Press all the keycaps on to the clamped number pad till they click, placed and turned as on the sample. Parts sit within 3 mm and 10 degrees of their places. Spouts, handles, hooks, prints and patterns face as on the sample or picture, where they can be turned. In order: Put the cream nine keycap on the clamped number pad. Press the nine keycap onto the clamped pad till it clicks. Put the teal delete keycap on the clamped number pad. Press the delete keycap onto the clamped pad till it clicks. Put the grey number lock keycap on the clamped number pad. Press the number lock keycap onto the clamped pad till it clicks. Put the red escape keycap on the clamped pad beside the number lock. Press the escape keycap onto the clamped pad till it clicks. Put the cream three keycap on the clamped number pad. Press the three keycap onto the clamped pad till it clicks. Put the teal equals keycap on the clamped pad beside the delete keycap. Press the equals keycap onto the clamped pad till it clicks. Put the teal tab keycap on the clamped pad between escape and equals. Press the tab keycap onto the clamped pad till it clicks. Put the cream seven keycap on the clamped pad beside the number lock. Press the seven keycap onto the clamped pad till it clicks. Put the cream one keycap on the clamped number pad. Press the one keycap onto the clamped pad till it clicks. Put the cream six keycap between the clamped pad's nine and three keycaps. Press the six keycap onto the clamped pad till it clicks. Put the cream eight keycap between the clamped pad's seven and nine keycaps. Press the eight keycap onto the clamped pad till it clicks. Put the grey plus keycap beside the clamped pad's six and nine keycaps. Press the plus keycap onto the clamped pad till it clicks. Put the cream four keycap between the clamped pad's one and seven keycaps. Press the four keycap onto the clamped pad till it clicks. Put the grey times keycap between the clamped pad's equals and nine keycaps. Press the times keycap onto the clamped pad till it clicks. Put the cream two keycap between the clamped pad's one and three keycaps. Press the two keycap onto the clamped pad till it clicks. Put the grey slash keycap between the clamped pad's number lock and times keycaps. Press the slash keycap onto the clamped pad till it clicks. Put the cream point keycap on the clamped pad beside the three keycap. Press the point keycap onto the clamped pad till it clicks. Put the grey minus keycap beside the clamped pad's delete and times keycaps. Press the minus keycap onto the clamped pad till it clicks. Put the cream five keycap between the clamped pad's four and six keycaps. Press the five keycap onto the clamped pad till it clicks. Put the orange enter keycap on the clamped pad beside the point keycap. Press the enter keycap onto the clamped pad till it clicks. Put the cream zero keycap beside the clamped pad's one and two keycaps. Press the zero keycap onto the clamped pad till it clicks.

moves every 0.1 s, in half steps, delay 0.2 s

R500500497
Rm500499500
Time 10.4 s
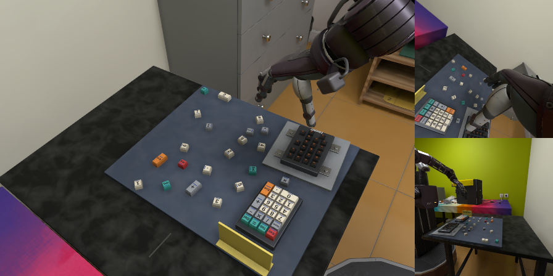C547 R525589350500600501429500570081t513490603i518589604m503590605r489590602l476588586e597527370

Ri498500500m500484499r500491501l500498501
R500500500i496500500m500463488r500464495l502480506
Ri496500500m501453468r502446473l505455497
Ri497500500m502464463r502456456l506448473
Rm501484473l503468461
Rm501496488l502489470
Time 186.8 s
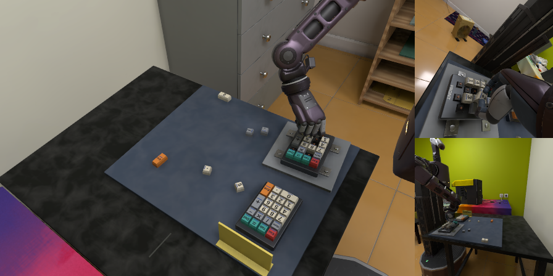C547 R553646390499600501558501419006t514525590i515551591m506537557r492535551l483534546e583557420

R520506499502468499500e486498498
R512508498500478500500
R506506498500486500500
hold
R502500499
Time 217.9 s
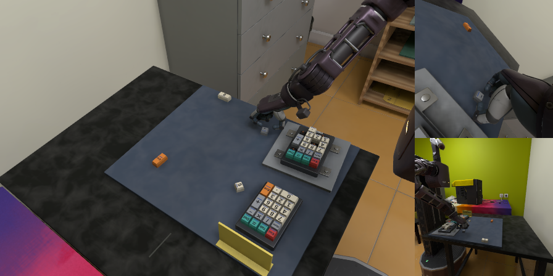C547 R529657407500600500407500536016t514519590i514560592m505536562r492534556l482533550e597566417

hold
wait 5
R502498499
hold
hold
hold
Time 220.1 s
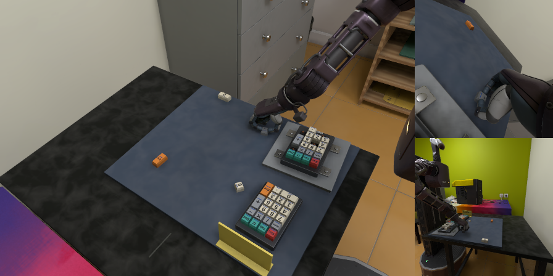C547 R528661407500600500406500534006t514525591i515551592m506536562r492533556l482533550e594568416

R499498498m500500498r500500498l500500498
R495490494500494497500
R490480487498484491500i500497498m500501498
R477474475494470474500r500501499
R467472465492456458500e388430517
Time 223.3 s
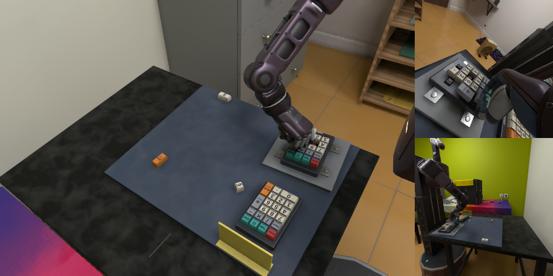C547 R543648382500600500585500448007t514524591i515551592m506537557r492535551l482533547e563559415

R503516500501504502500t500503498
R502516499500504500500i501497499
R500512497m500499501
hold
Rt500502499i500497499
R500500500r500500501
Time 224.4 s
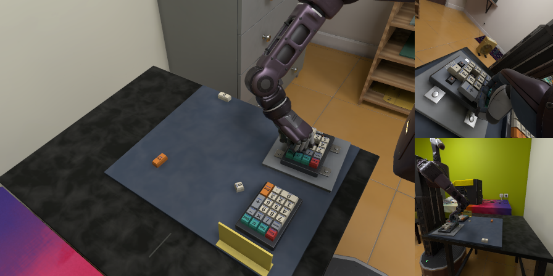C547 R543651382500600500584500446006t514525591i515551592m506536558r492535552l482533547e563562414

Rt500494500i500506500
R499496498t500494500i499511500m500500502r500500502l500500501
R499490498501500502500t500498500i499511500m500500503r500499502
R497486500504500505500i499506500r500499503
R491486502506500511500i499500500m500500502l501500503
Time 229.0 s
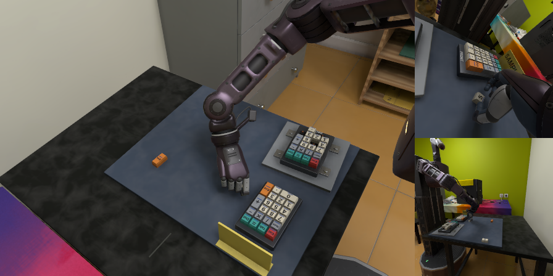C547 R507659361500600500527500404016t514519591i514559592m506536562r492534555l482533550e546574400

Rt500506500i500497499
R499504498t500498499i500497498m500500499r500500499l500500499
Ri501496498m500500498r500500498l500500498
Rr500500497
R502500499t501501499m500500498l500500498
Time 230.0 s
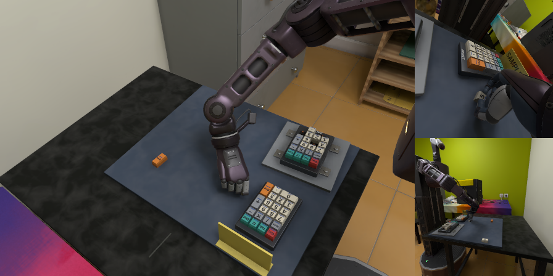C547 R507661361500600500527500404007t515524590i515550591m506536558r492534551l482533547e546575399

R503492500501506502500
R510484503503514500500
R519478508506528501500t499502499i500497499
R528474513508540501500t500502500i501497499
R539472520513556500500e547446552
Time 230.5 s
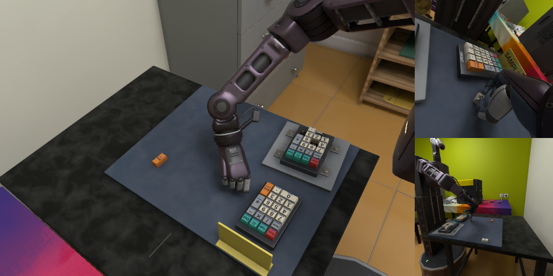C547 R509659361500600501521501402005t515525590i515549591m506537557r491535551l482533547e548574401

R546474522514564499500t500504501i500501501m500499505r500499505l500500503e546442548
R533484512509544498500t500502500i499500500r500499504e534464529
Ri499502501
Rt500501500r500500501
R498500497500500500500
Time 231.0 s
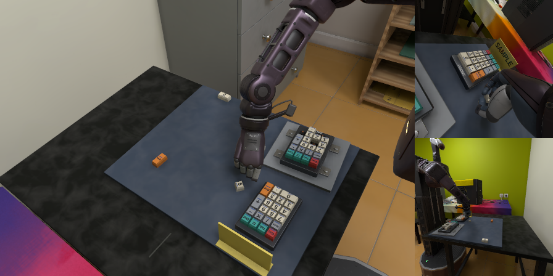C547 R518653366502599510479511403001t515529590i515548591m506536561r491534555l482533549e558562412

hold
hold
R500500500488500502500t499492500i499509500
R501500502480500503500t499490502i499511500
R501500502484500505500
Rt500496500
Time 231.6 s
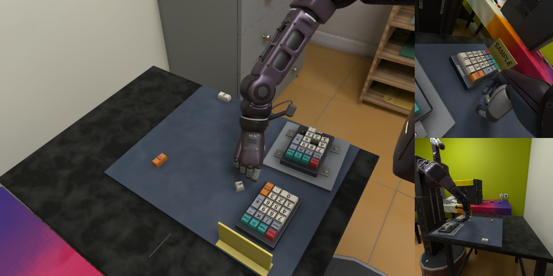C547 R517653366502600507478508403003t515528590i515551592m506536562r491534555l482533550e560564413

hold
hold
R496498495500494500500
R491498495500488500500
R481502489500476500500
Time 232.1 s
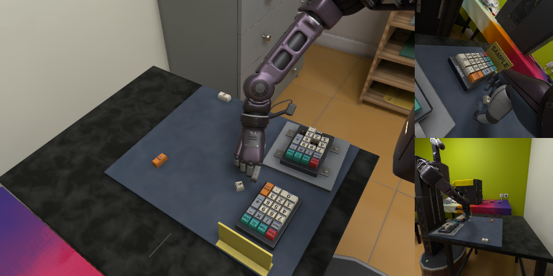C547 R517653366500600500478500402015t514520591i514560592m506536562r491534555l482533550e564567413

R472510484500466500500
R469516481502462499500
R469518481502462499500
R472516484500466500500e450516463
R479514486500474500500
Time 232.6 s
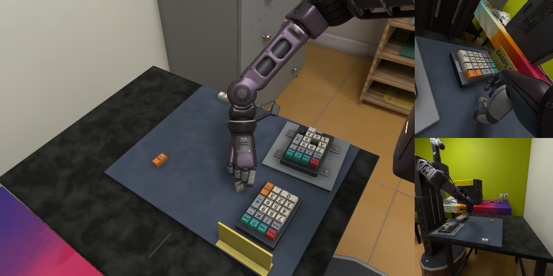C547 R512655363500600500501500400015t514520591i514560592m506536562r491534555l482533550e556571408

R488510492501482502500
R493508495501490502500
hold
hold
hold
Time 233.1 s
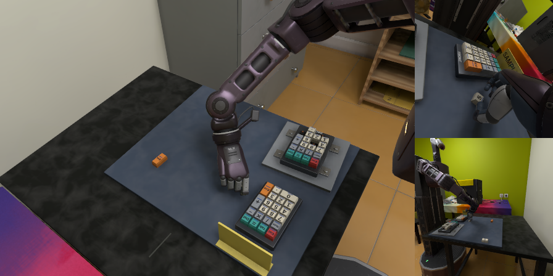C547 R507659361500600500523500403015t514520591i514560592m506536562r491534555l482533550e548574401

R502506499500502500500t500505500i501489500
R503514500
R502512499500502500500i500494500
Ri500497500
Rt500498499i500498499
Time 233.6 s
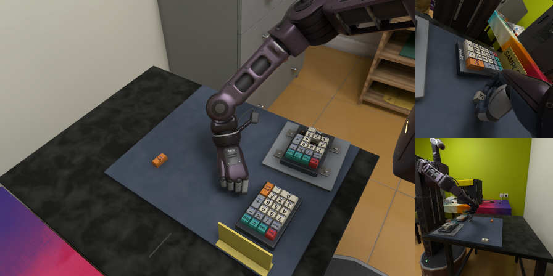C547 R507661361500600500522500402007t514524591i515551592m506536562r491534555l482533550e548575400

Rt500499499i501496498m500500498r500500499l501500499
Rr500500498l501500498
Rt500502499i500497499m500500497
Rr500500498l500500498
Rm500500498r500500498
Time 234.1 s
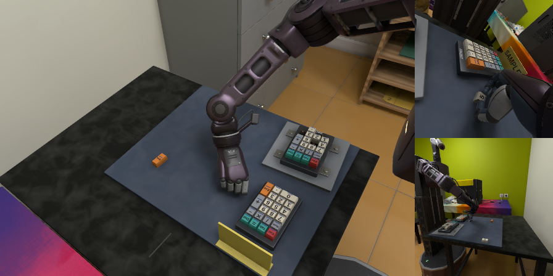C547 R507661361500600500522500402008t514522590i515549591m506536560r491534554l482533548e548576400

Rm500501498r500501498
hold
R502498499
R504492502502506499500
R509484505503514500500
R519478508506526501500
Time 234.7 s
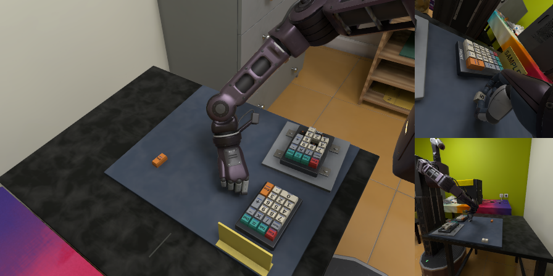C547 R507660361500600500521500402008t514523590i515550592m506537557r492534551l482533547e548576400

R529474510508538501500
R539472517513552500500e544446549
R547474521516564498500e549442548
R551472523513572494500e565458543
R556472522509576495500e595486537
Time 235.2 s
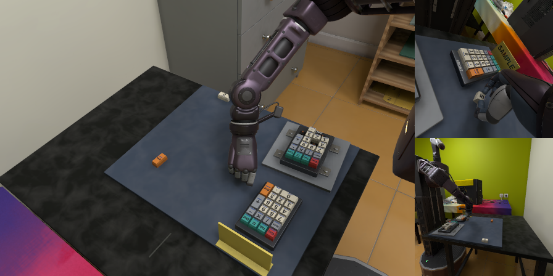C547 R515655365501600508488508401008t514523590i515550592m506537557r492534551l482533547e556568409

R558470525506580495500e620504529
R561470528505586493500e631516516
R560474534505588496500e632514505
R561478535502590499500
R561486535500588503500
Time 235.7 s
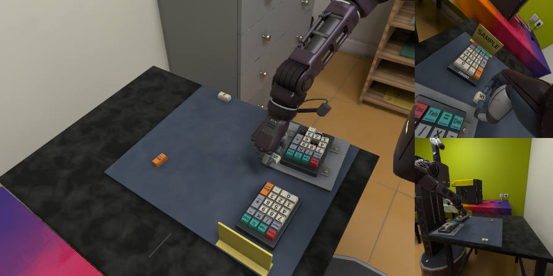C547 R530647372513599511426517434008t514523590i515550592m506537557r492534551l482533547e582564418

R564496536499588506500
R562502533500584510500
R555502528502576512500
R547504524502566512500
R539506520502556512500
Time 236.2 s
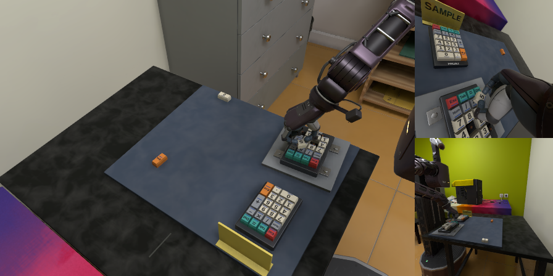C547 R546645381512599499401512505008t514523590i515550592m506537557r492534551l482533547e611565414

R532508515503546510500
R526508513505536509500
R517510509505526506500
R511510504504516505500
R506508501501508502500
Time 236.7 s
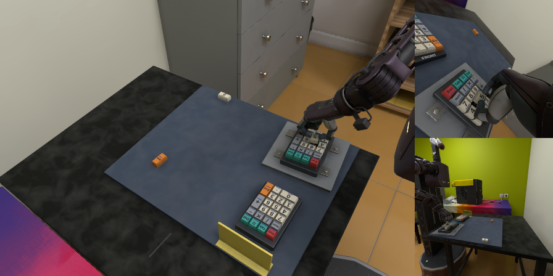C547 R556646386502600499412502547008t514523590i515550592m506537557r492534551l482533547e621564410

hold
hold
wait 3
R496500498
hold
hold
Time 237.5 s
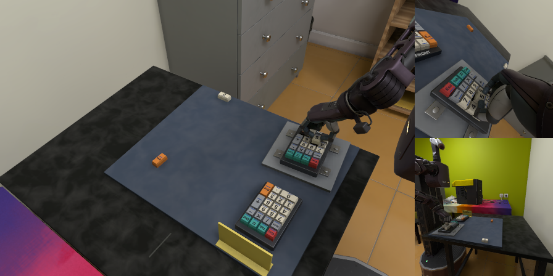C547 R557648387500600500414500552008t514523590i515550592m506537557r492534551l482533547e621566409

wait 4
R498504501500504500500
R497508502500508500500t500501500i501496498
R497508502m500500501
R498508501e492502503
R500510500t500500499i500497499
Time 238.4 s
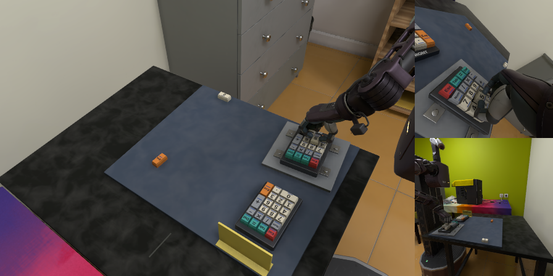C547 R556649387500600499416500554008t514523591i515549592m506537557r492534551l482533547e621567409

R499512498
R499508498r500500501
hold
Rt500502499
Rt500502500
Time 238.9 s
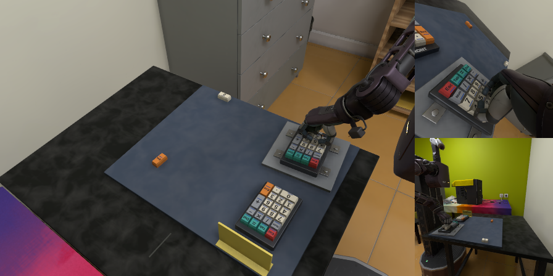C547 R556651387500600500416500555007t514523590i515548592m506537558r492534552l482533547e619568409

hold
Rm500500501
Rt500499500i500502500r500500501l500500501
R500502497t500496500i499508500m500499503r500500502
Rt500495500i499511500r500499503l500500503
R499500498i499509500m499500503r500500502l501499502
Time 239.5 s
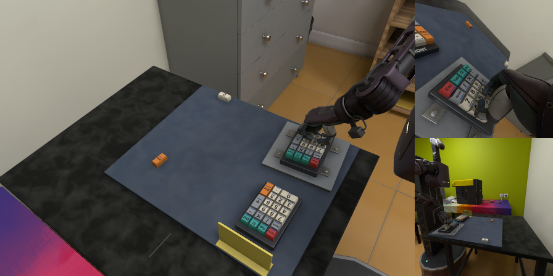C547 R556651387500600499416500555006t514524590i515548591m506537559r492534553l482533547e619568409

R498494501i499507500l500500501
R500488500i499505501l500500501
R503486498498502494500i500502500
R508488494493502488500i500499500
R517492486489500483500
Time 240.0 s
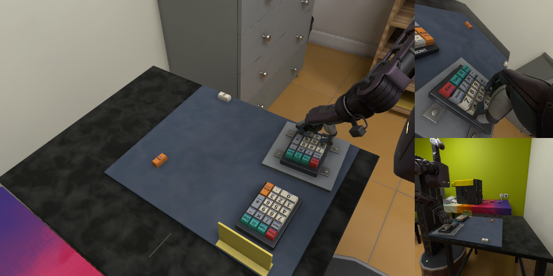C547 R556650387501600499416501555016t514520590i514561592m505537562r492534555l482533550e620568409

R526496482489498483500i500499500
R519498485494500489500
R506498495498500497500
hold
hold
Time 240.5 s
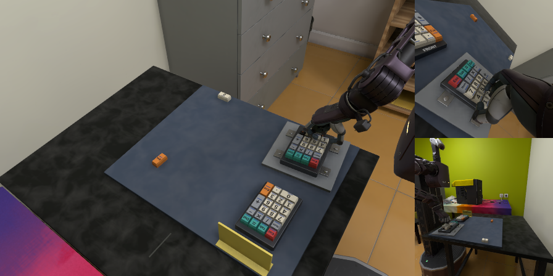C547 R561648384512599492417514555016t514520590i514559591m505537562r492534555l482533550e620565410

R500506497
R502512496
R503518498
R502520499
R500524497
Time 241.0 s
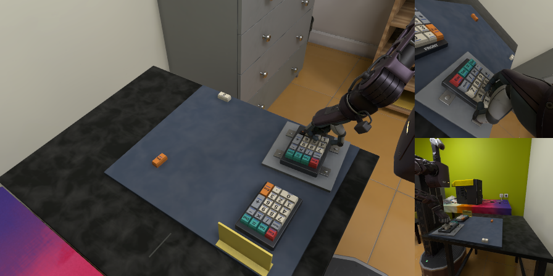C547 R562650384512599492417514554016t514520590i514559591m505537562r492534555l482533550e620565410

R500532497
R503528495i499502504
Ri499505507
R505524493i498506508
R505524493497500492500i498507509
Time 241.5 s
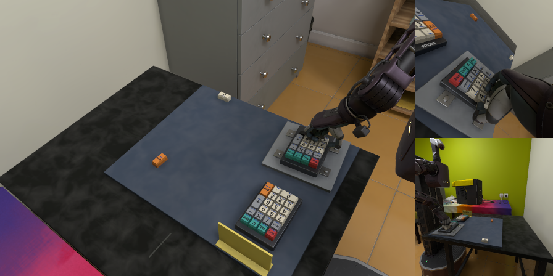C547 R561652385509599493417511555014t514520590i515556586m505537562r492534555l482533550e620567409

Ri498508509
Ri498509510
R508522494i497510510
R508502494i497511510
R505484493
R498478497504500502500i498510506
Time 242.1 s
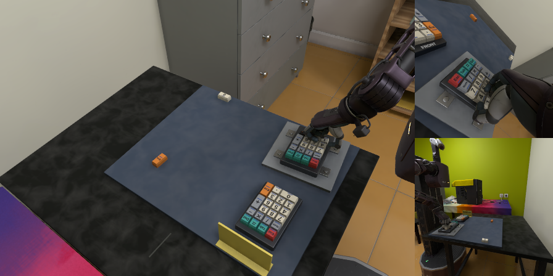C547 R561652384509599493417511555014t514520590i515556589m505537562r492534555l482533550e620567409

R484480500510500513500
R468484498510500515500i501498497
R446490497507502512500i502494495
R425498499505504506500i501494495
R408506499e436550503
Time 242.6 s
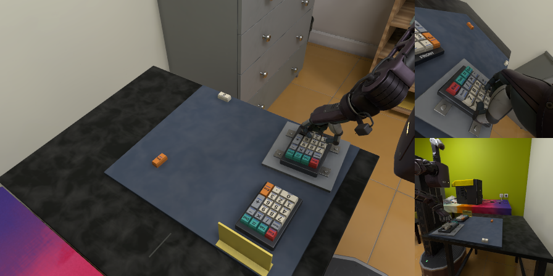C547 R557647384502600498417503555019t514519590i513564595m505537562r492534555l482533550e621567409

R393510501501504502500e420552502
R383510501
R379510499500504500500
R379510499500504500500
R380510501500504500500
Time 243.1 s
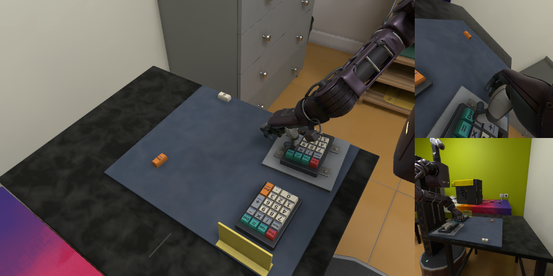C547 R530649384500600500419500558016t514519590i514560592m505537562r492534555l482533550e604580409

R380510501500504500500e400526477
R380510501501504502500e398518474
R380510501501504502500
R383510501501504502500
R385508500501504502500
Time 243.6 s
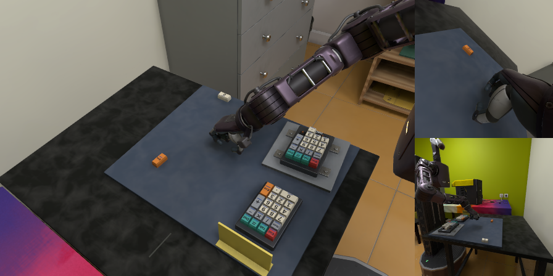C547 R498652385500600499421501561016t514519590i514560592m505537562r492534555l482533550e577588403

R390510500501504502500
R403510500501504502500
R418512499501504502500
R429514500e430488451
R443516499501502502500
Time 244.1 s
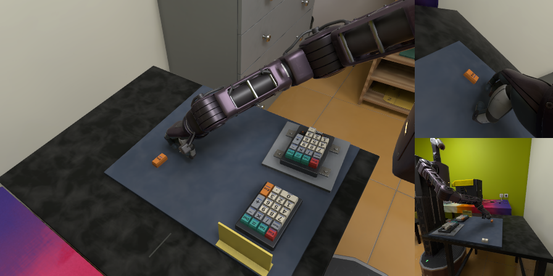C547 R470654385500600499423501564016t514519590i514560592m505537562r492534555l482533550e553590391

R454514500
R469512499
R482510499
R493506498500502500500
hold
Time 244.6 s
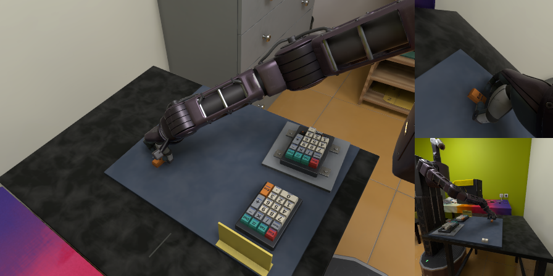C547 R457658385500600500424500565016t514519590i514560592m505537562r492534555l482533550e538588379

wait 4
R502500499
hold
hold
hold
R502506499500498500500t500509500i501489500
R502512499
R502510499t500508500i501495500
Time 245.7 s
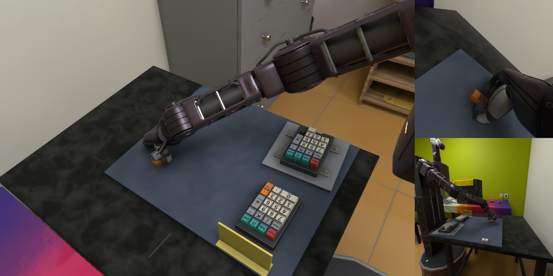C547 R457659385500600499424501565016t514519590i514560592m505537562r492534555l482533550e537588377

R500504497501498502500t500501500i500499499
Rt500496499i501497498m500500499r500500499l501500499
Rm500500497r500500498l501500498
Rt500498499i500496499
Ri500497500m500500497r500500498l500500498
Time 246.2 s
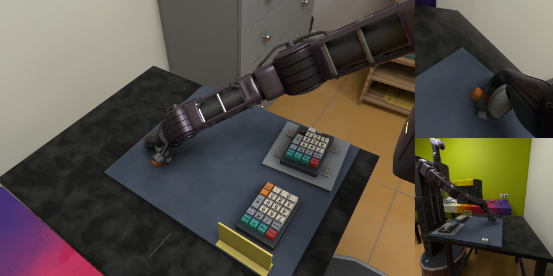C547 R457661385500600500423500564006t514526590i515553591m505537562r492534555l482533550e537588376

Rr500500498l500500498
Rt500502500
Rl500501499
Ri500497499r500501499
R502498499m500500499
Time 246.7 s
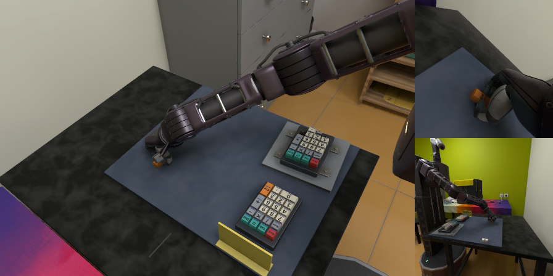C547 R457661385500600500423500564008t514523590i515550591m505537558r492534552l482533547e537588376

R506492501
R516484500
R534478504500498500500
R553476506
R576480509500496500500
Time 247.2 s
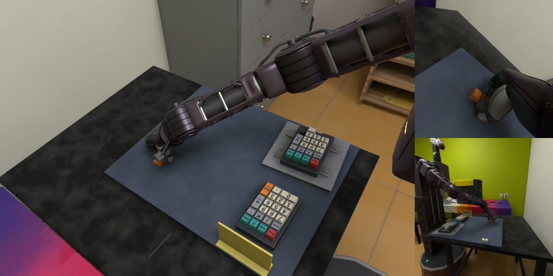C547 R458659385500600500423500564007t514524591i515550592m505537557r492535551l482534546e539588379

R596484511499496498500e587502571
R610484513499494498500e597496571
R618484513500494500500e605490565
R621484514500494500500
R624484514500494497500
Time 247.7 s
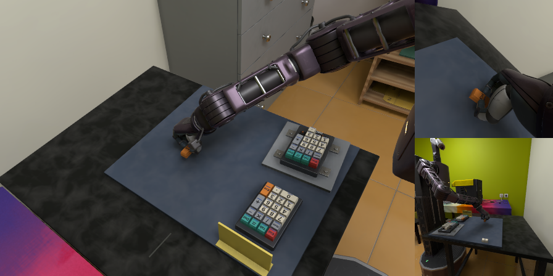C547 R479654388500600500421500562007t514524591i515550592m505537557r492535551l482534546e559589396

R621484514499494498500
R621484517499494498500
R621484517500494500500
R619484515500494500500e603446523
R612486513e592442516
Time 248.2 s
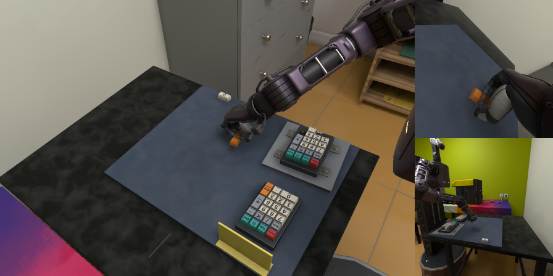C547 R511650393500600500418500557007t514524591i515550592m505537557r492535551l482534546e588584408

R602490513499496498500
R591492512500496497500
R576492509500496497500
R562498507
R551506506500498500500
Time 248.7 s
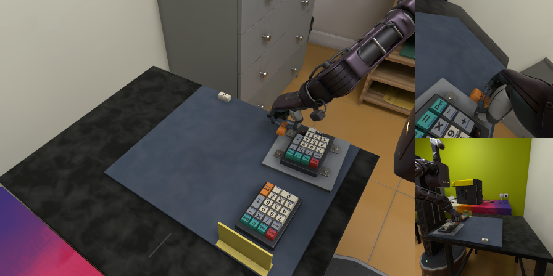C547 R540646397500600500416500554007t514524591i515550592m505537557r492535551l482534546e612569412

R534510504500498500500
R520510502
R508506501
hold
hold
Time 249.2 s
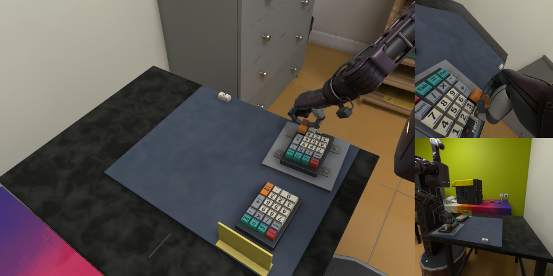C547 R552647398500600500415500552007t514524591i515550592m505537557r492535551l482534546e620563411

R499500498
hold
hold
R497500500
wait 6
R497508500500502500500
R497516500500504500500t499500499
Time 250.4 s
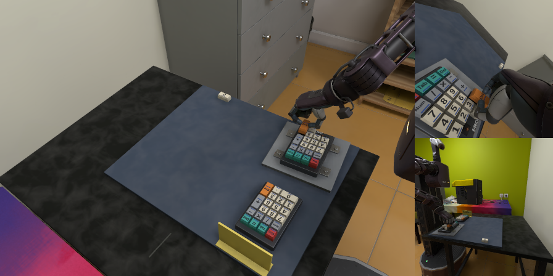C547 R552648398500600500415500552007t514524591i515550592m505537557r492535551l482534546e620563411

R498518501500504500500m500500501
R500514500
Rr500500501
R499502498i501498499
R499500498t500501500
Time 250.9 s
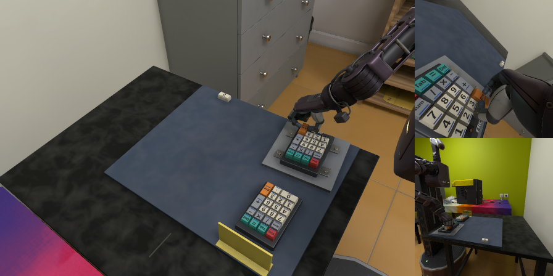C547 R552651399500600500416500554007t514523590i515550592m505536558r492535551l482534546e619565410

hold
Ri500498499
R499500498i500499500
R499502498t500499500i500501500
Rt500496501i500503500
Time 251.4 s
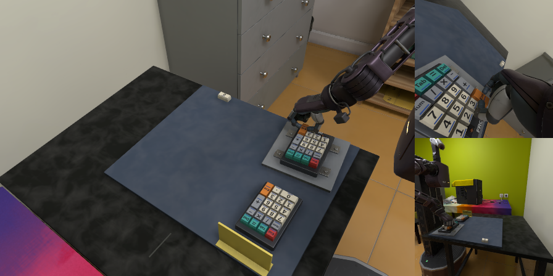C547 R552651399500600500416500554007t514523591i516550592m505537558r492535552l482534546e619566410

R499500498t499494501i499506500
R499494498t500492502i499509500m500500502r500500501l500500501
R500490500t500492501i499507500m500500503r500500502l500499502
R502486499496500495500t500497500m500500503l500499502
R506486495493500488500t500503499m500500502r500500502l500499502
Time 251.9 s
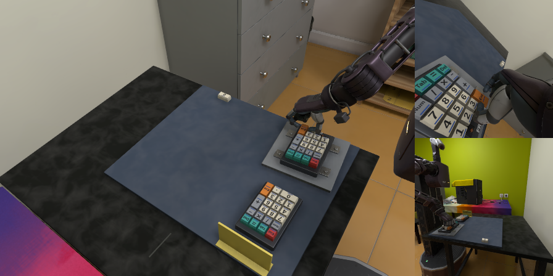C547 R552651399500600500416500554017t513517592i515557592m505537559r492535552l482534547e619566410

R518490488490500485500
R526494482489500483500m500500501
R520498484493500488500t501502500r500499501l501500501
hold
hold
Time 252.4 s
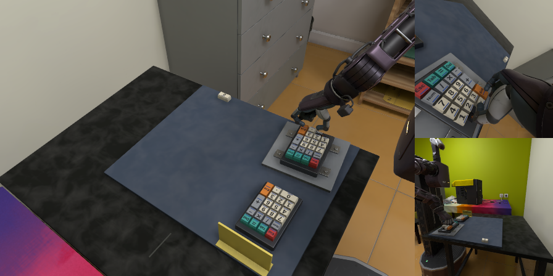C547 R556648396511599493417513554017t513519591i514559592m505536562r492535555l482533549e620562411

hold
R502504499
R503510498
R502518496
R500522497
R499524498
